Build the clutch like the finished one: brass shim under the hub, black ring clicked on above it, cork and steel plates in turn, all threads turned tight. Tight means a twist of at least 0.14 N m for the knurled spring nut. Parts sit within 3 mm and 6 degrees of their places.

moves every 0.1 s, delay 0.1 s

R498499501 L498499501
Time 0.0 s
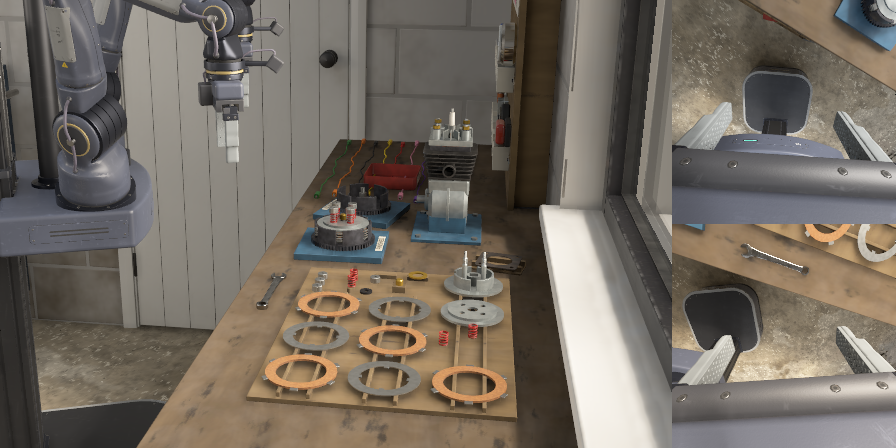C518 R451598650500600500525500403110e379515670 L445596759500600500525500403110e381515799

B499499503
B497495510
R499499500 L499500500 B495489519
B493484529
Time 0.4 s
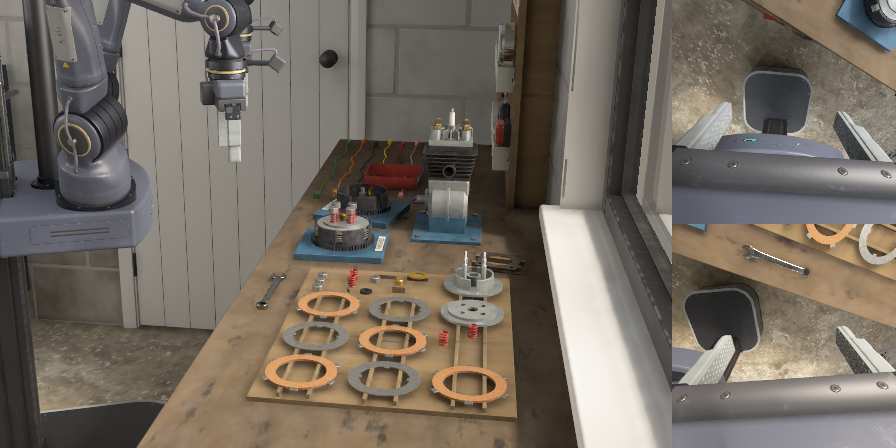C518 R452598651500600500526500404110e379515670 L444596760500600500526500404110e380515798

B490478539
B488474548
B487469556
B485465564
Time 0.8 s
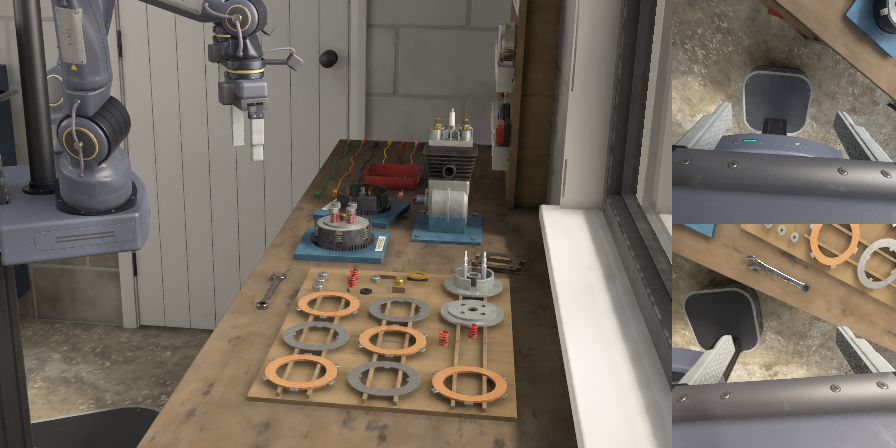C518 R461598653500600500538500408110e386515664 L440596760500600500538500407110e372515792

B484462569
B483459574
B482456578
L499499500 B481455582
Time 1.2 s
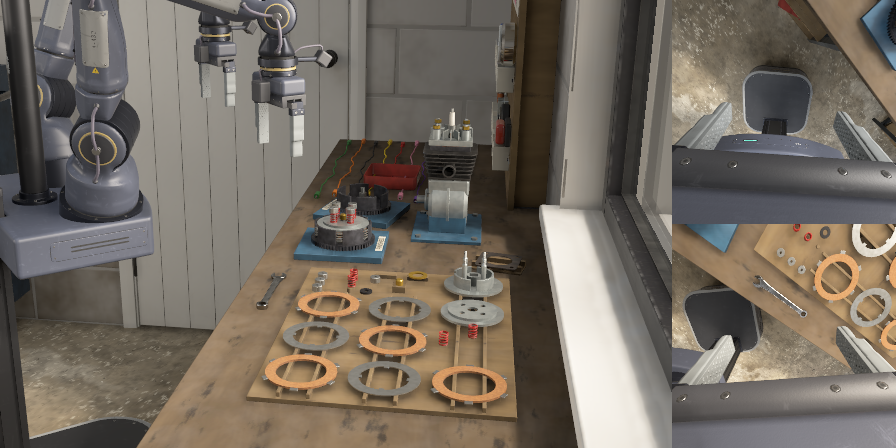C518 R475598659500600500556500417110e399515655 L432596760500600500556500417110e360515778

B482455582
B482454584
B482455580
B482456580
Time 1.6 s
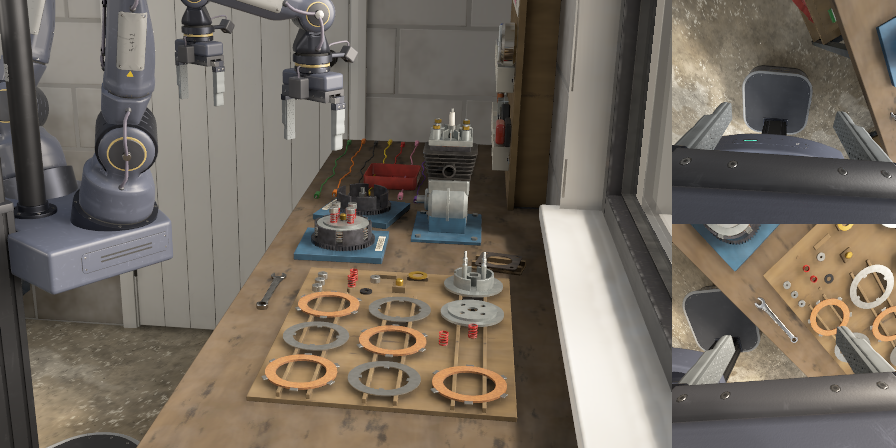C518 R489598671500600500575500433110e416515648 L423596758500600500575500433110e349515758

B482458576
B484462569
B485465565
B487469557
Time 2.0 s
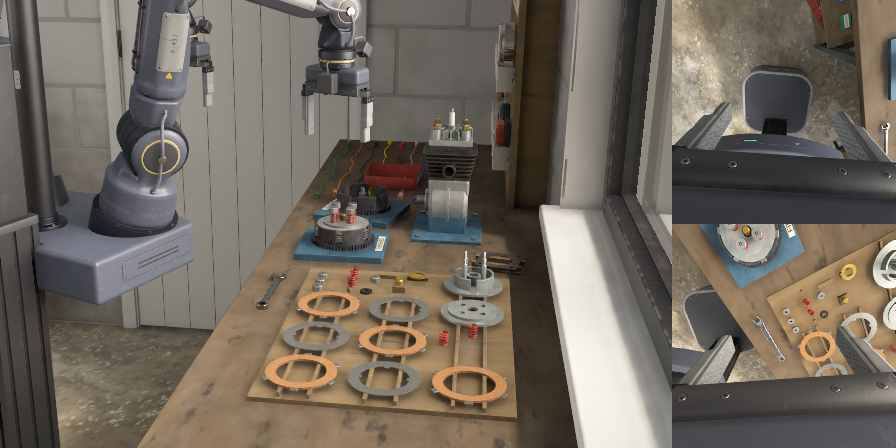C518 R499598683500600500587500451110e434515645 L416596754500600500587500451110e343515737

B488472551
B490478540
B492483532
B494488523
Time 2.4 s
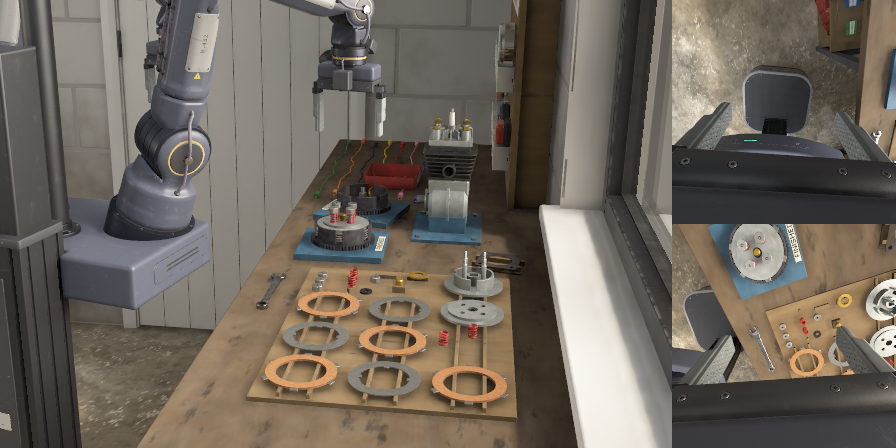C518 R504598692500600500593500464110e445515646 L412596751500600500593500464110e342515723

B496493513
hold
hold
hold
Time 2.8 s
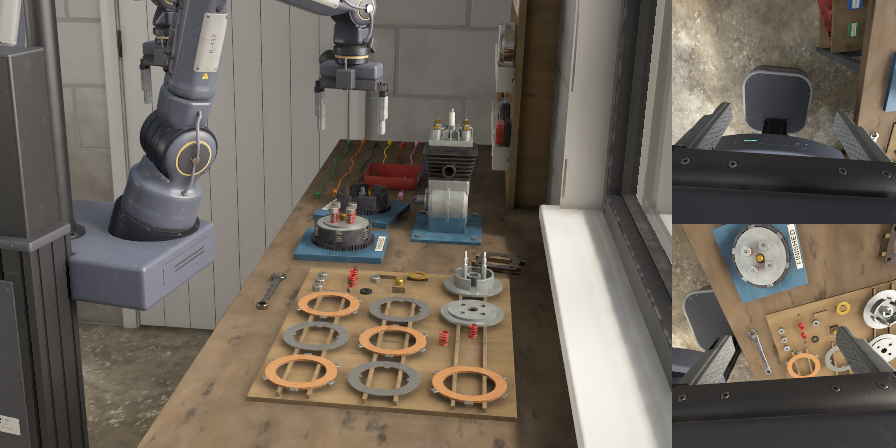C518 R505598695500600500595500467110e449515646 L410596750500600500594500467110e342515718

hold
hold
hold
hold
R505504495500500500460
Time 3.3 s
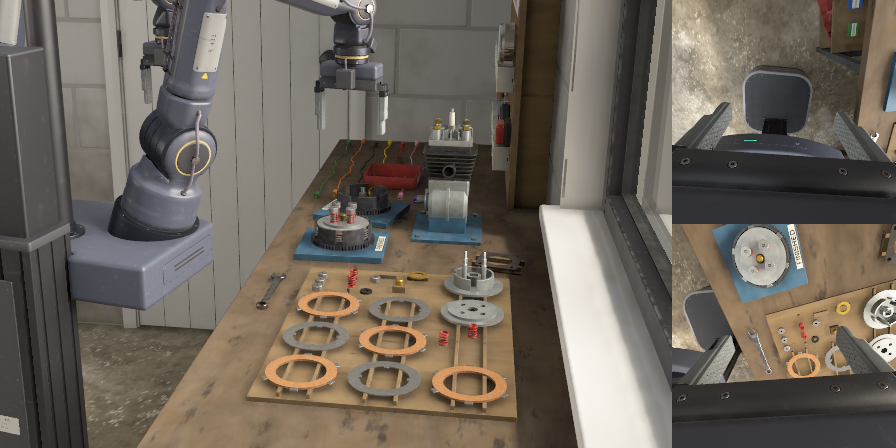C518 R505598695500600500594500467110e449515646 L410596750500600500594500467110e342515719

R512511490500500500460
R519523486500500500460
R523533483500499500460
R524539482500499499460
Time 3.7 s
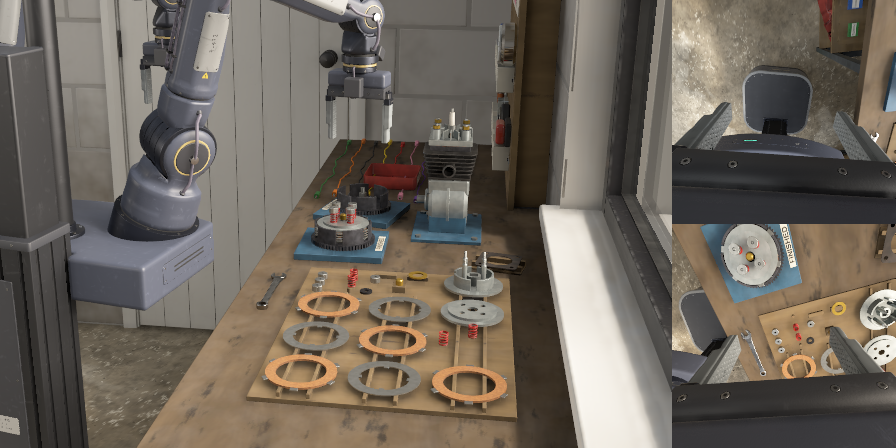C518 R510603691499600500594500467089e452515648 L410596750500600500594500467110e342515719

R524541482500499499473
R524540482
R525541481
R524541481500499499500
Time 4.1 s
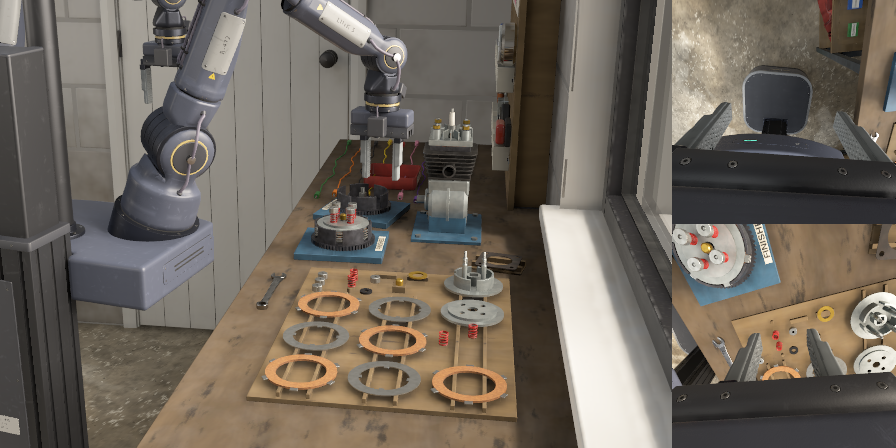C518 R521620684500600500595500469048e462518656 L410596750500600500594500467110e342515719

R523541482
R523542483
R521540485500499500500
R516534488
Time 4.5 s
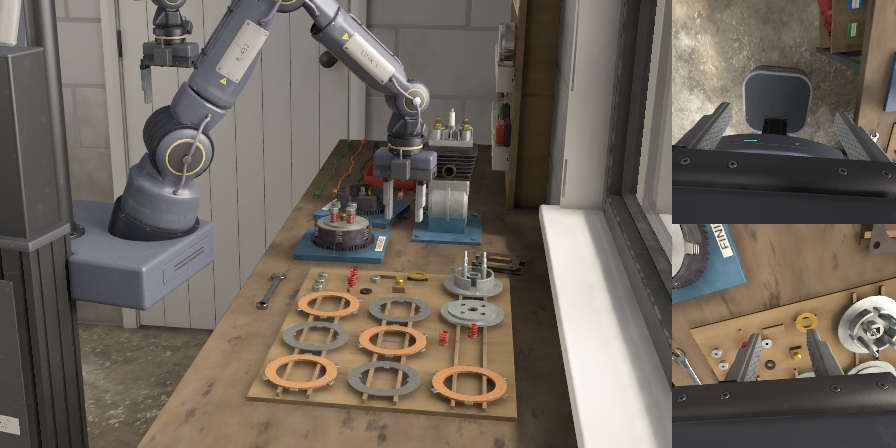C518 R531639677500600500595500469048e476526661 L410596750500600500594500467110e342515719

R511528491
R505519495
R501513498
R499510500
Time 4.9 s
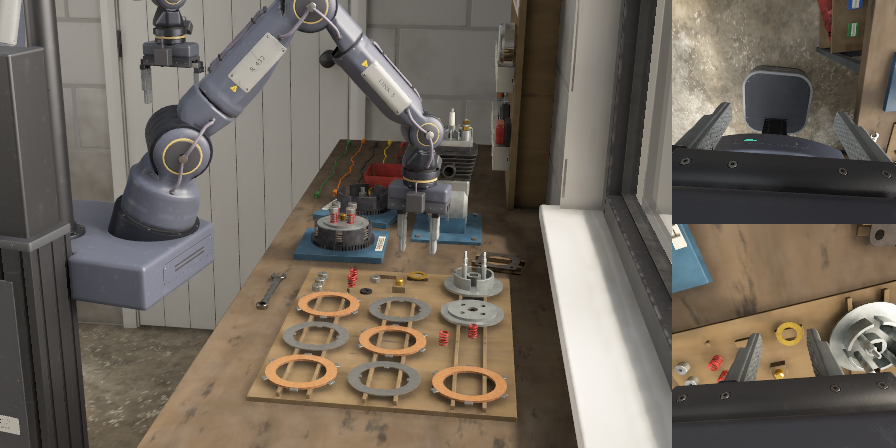C518 R537652673499600499595501470048e486534663 L411596750500600500594500467110e342515719

R498509500
R499509500
R499509500
R499505500
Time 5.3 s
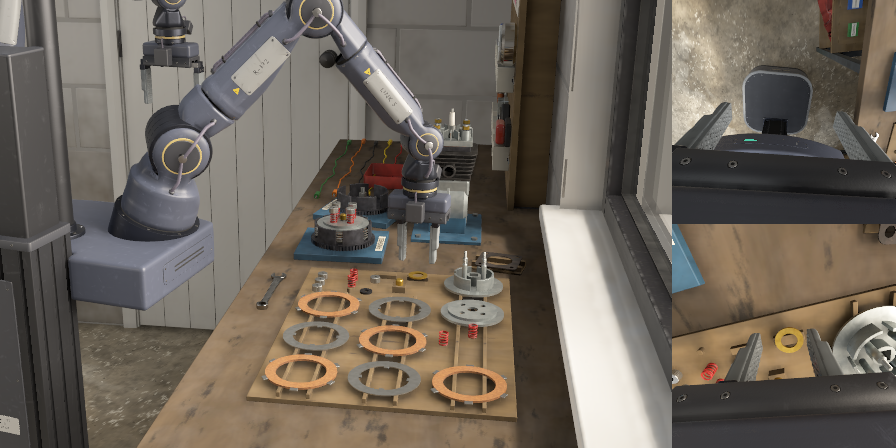C518 R537656673499600499595500470048e488537664 L410596750500600500594500467110e342515719

hold
R499499499
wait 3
R498498499
hold
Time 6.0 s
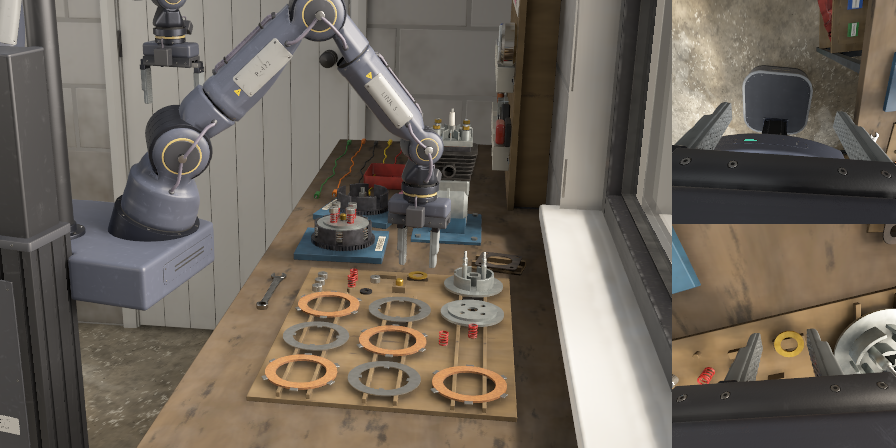C518 R537658673500600499595500470048e489538664 L410596750500600500594500467110e342515719

hold
hold
R499501496
R499503492501501499500
R500504490
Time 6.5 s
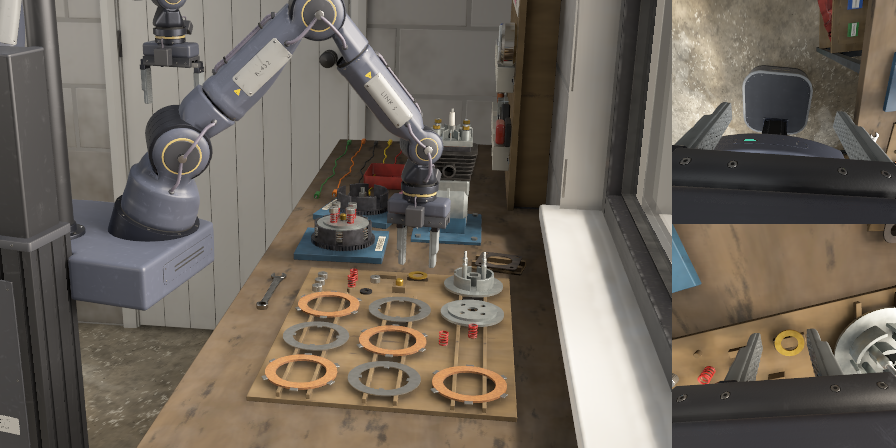C518 R537658672500600499595500470048e489538664 L410596750500600500594500467110e342515719

R500504491
R500505495
R499506498
R499504500
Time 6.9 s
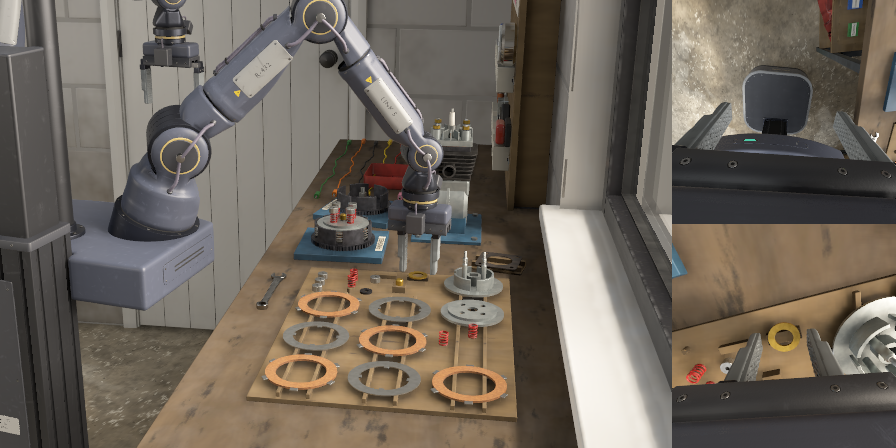C518 R537660669500600500595500469048e490539662 L410596750500600500594500467110e342515719

hold
hold
R499499499500500500480
hold
hold
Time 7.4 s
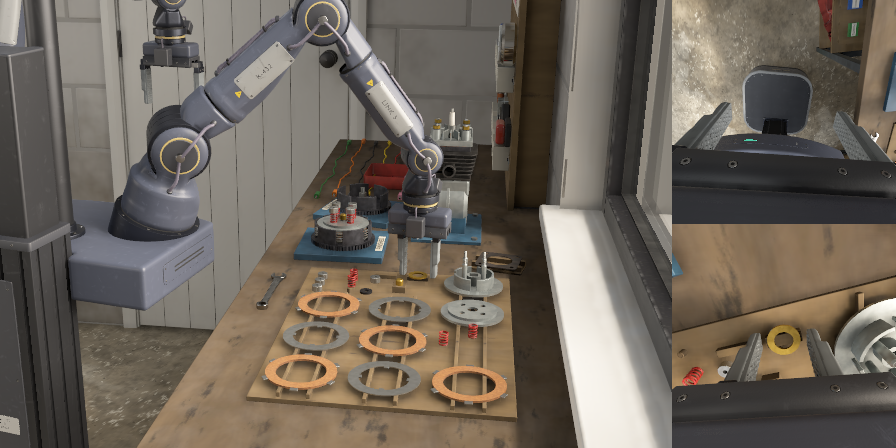C518 R537661669500600500595500469048e491540663 L410596750500600500594500467110e342515719

hold
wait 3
R499499500500500500494
hold
hold
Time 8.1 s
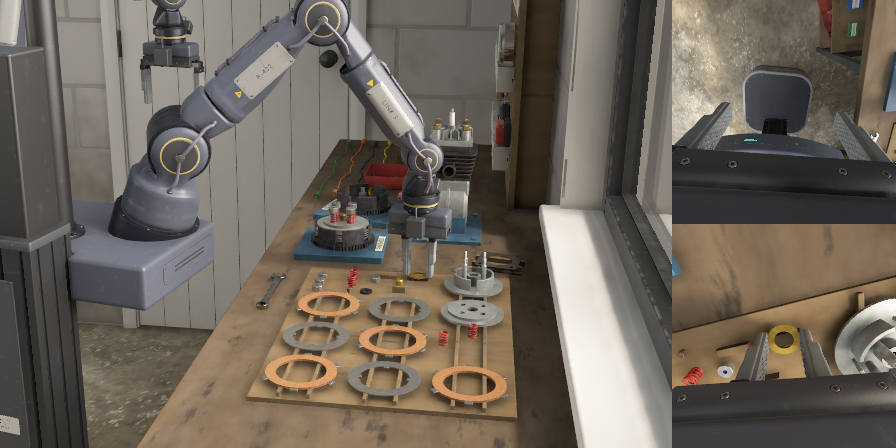C518 R537662669500600500595500469033e491540663 L410596750500600500594500467110e342515719

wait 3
R499493499
R498485500
R496472505
R492463512
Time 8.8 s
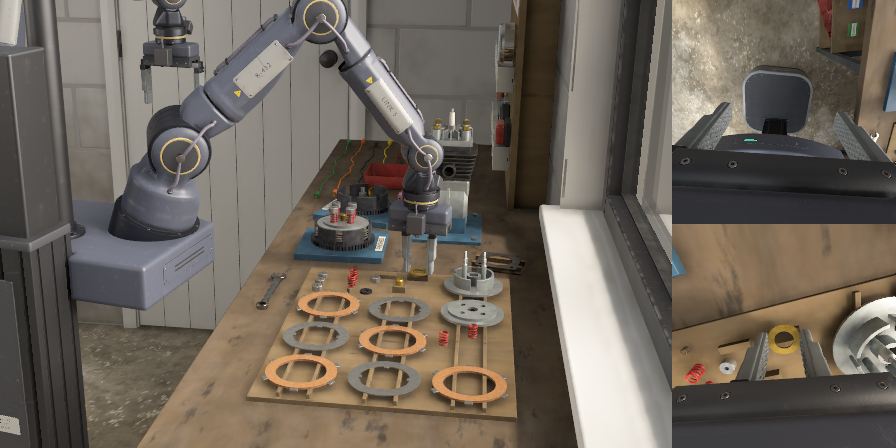C518 R537659669500600500595500469033e489538662 L411596750500600500594500467110e342515719

R487463523
R482469533
R478476540500501500500
R476483544
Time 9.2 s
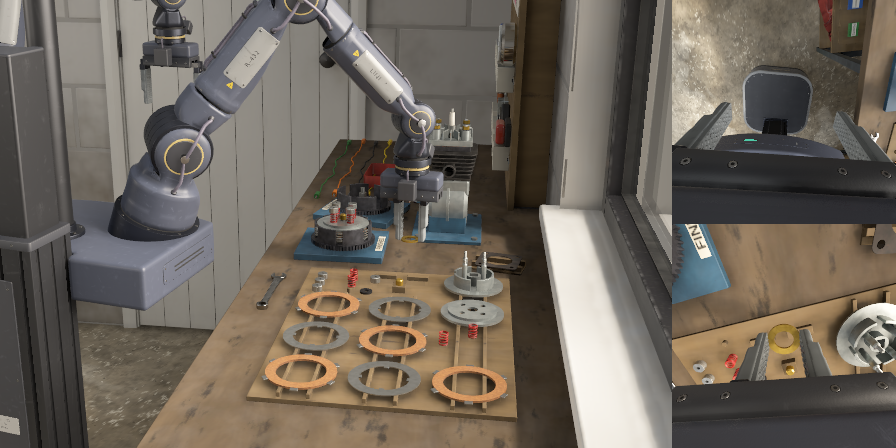C518 R533645678500600500595500469033e480529663 L410596750500600500594500467110e342515719

R475489545
R475492545
R475495546
R476497546
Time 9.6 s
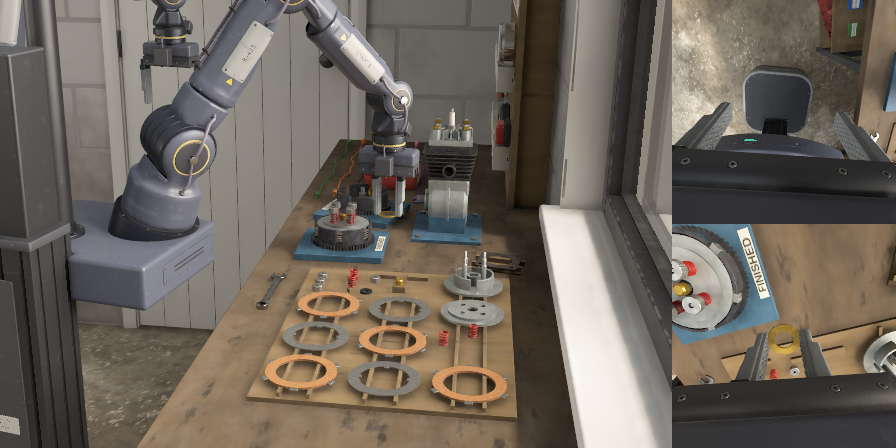C518 R522639698500600500595500468033e475526668 L410596750500600500594500467110e342515719

R475499547
R475500546
R475501547501501500500
R477502548
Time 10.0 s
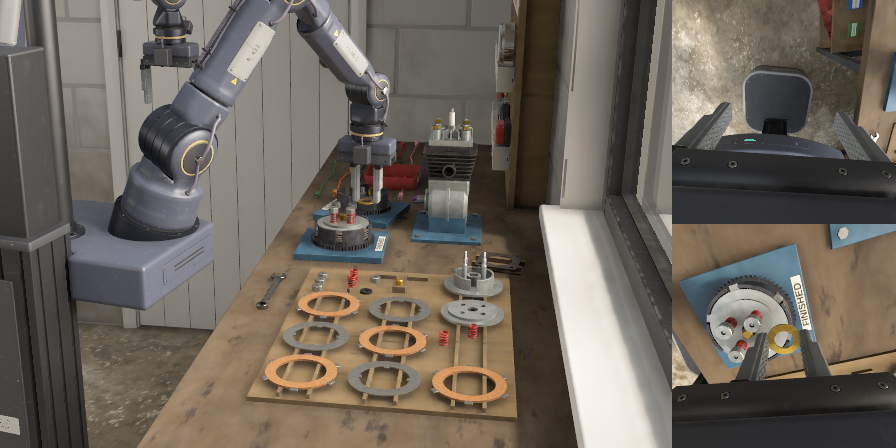C518 R512639718500600500595500468033e474526675 L410596750500600500594500467110e342515719

R480502549
R485502549
R494502551
R502502550
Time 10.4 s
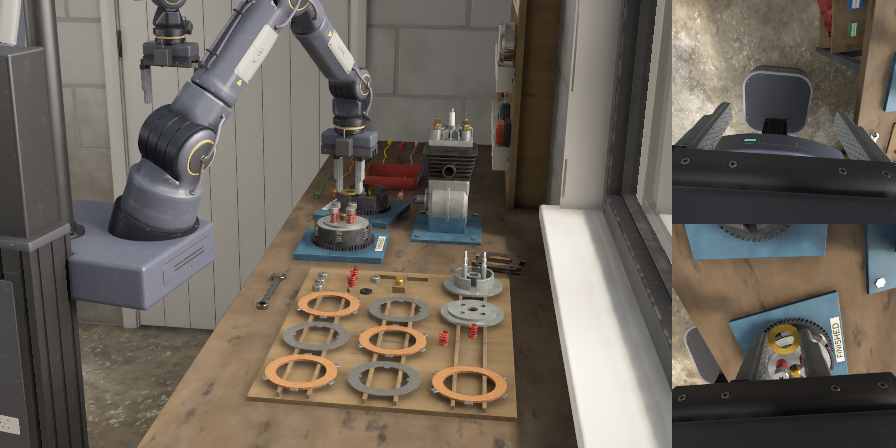C518 R504640739500600500595500468033e474530687 L410596750500600500594500467110e342515719

R509502549
R513503550
R514504549500501500500
R512506545
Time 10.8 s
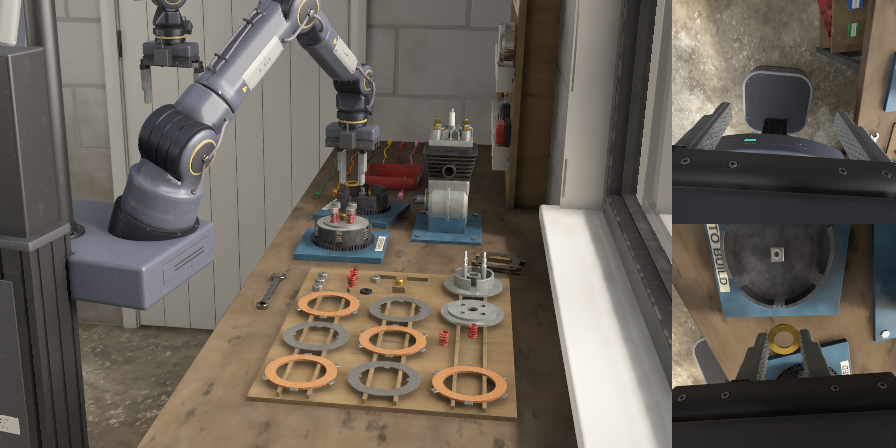C518 R507642760500600500595500468033e476540702 L410596750500600500594500467110e342515718

R509508535
R507509523
R503505511
hold
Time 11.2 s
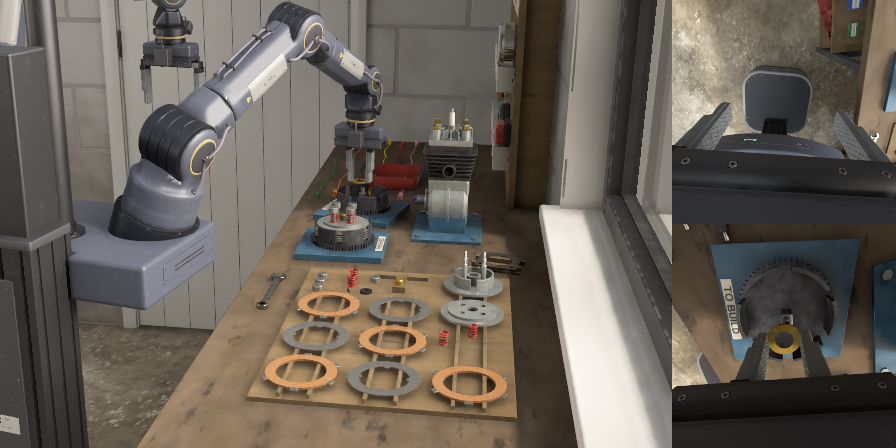C518 R512645776500600500594500467033e477553713 L410596750500600500594500467110e342515718

R499499500
hold
R500499499
R501500500
R503501500
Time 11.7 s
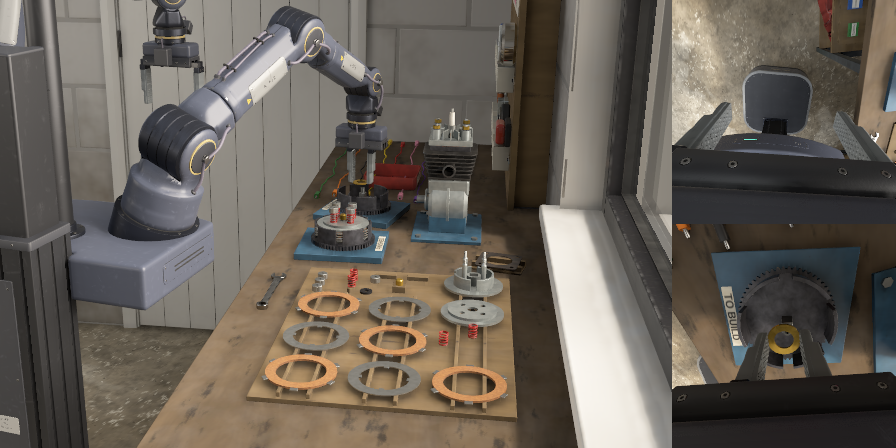C518 R512646777500600500594500467033e478554714 L410596750500600500594500467110e342515718

R502503500
R501504500
R499505500500500499500
R499505499
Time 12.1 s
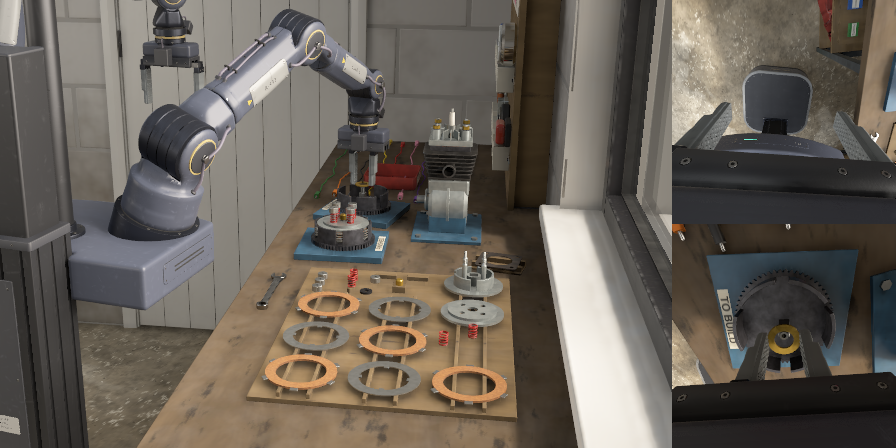C518 R513647777500600500594500467033e478556715 L410596750500600500594500467110e342515718

R499504499
R500504499
R499505499
R499505499
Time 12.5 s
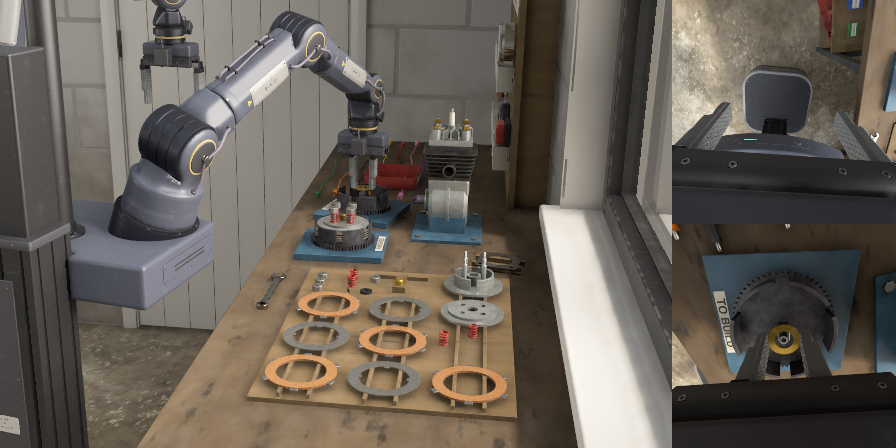C518 R513650777501600500594499467033e478556715 L410596750500600500594500467110e342515718

R499505499
R499505500
R499505500
R499504499
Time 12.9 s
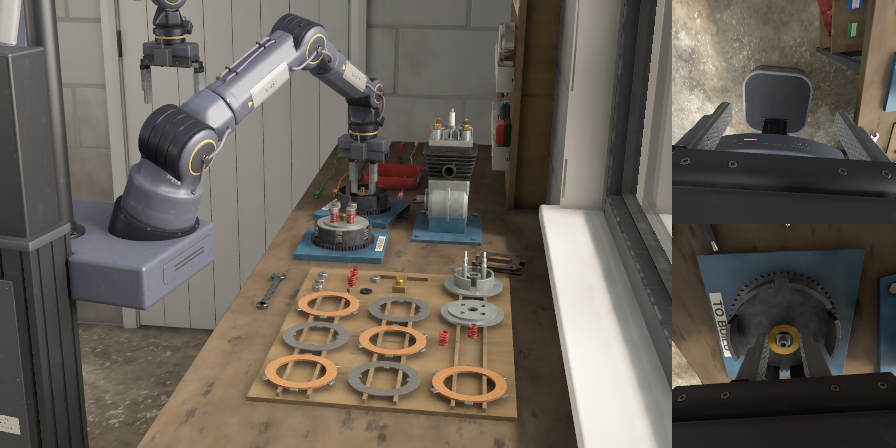C518 R513653777501600500594500467033e479558716 L410596750500600500594500467110e342515718

R499504499
R499505499
R499505500
R499504500
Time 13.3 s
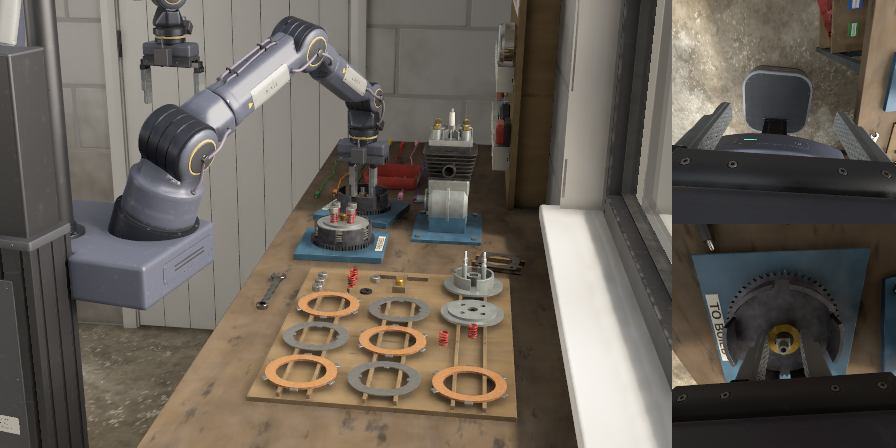C518 R513655777501600500594499467033e479559717 L410596750500600500594500467110e342515718

R499504500
R499505499
R499505499
hold
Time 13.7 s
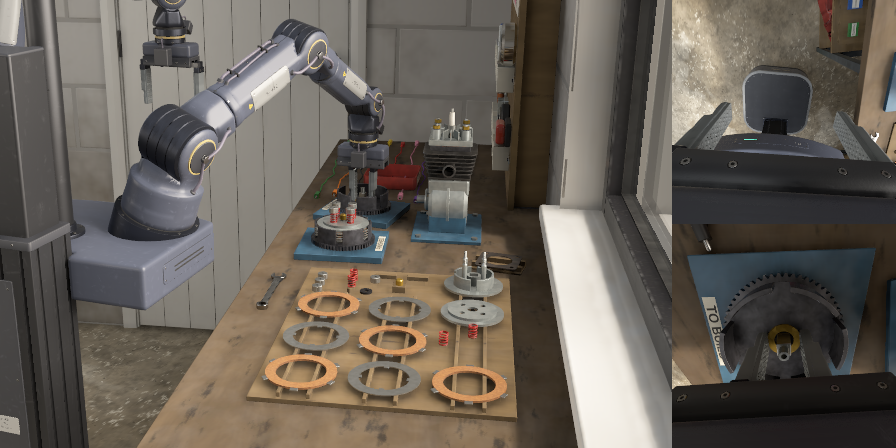C518 R513657777501600500594500467033e479560717 L410596750500600500594500467110e342515718

hold
R499500499500500500510
hold
hold
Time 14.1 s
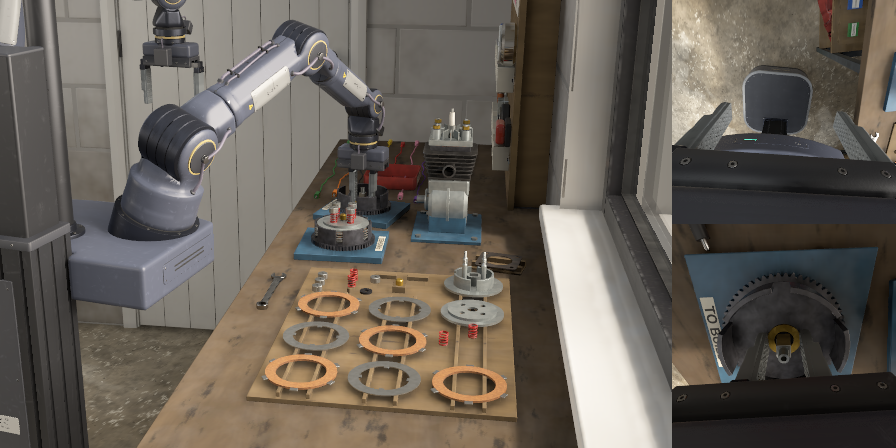C518 R513658777500600500594500467034e479561717 L410596750500600500594500467110e342515718

hold
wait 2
R498492500
R498483500
R499473500
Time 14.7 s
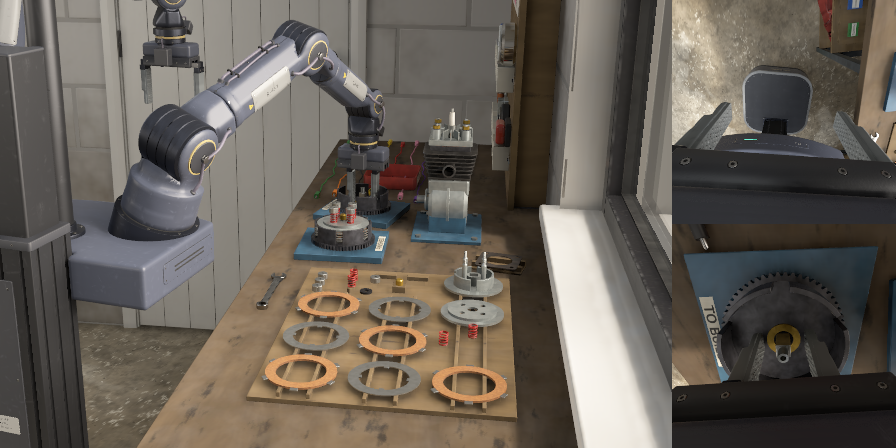C518 R513657777500600500594500467043e479560717 L411596750500600500594500467110e342515718

R499467496500500500540
R496467482500499500540
R493471465500499500540
R491480453500499500540
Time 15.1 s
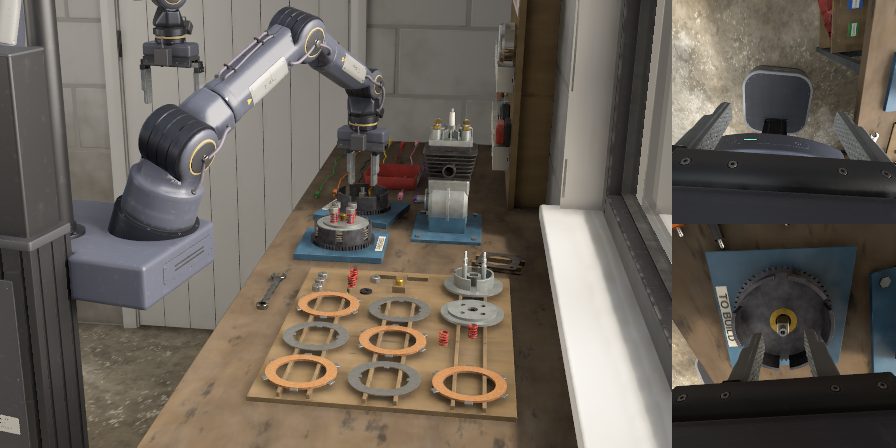C518 R513645774500600500595500467043e478552713 L410596750500600500594500467110e342515718

R490488448500498500540
R490494447500498500528
R490497448500498500500
R492498446499497500500
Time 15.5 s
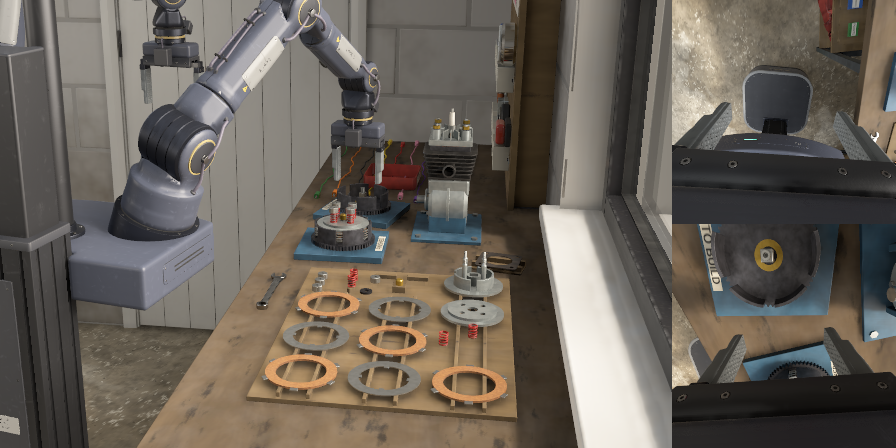C518 R509640754501600501595500469090e476537697 L410596750500600500594500467110e342515718

R496498446
R504499448499498500500
R513499449500498500500
R521499451500497501500
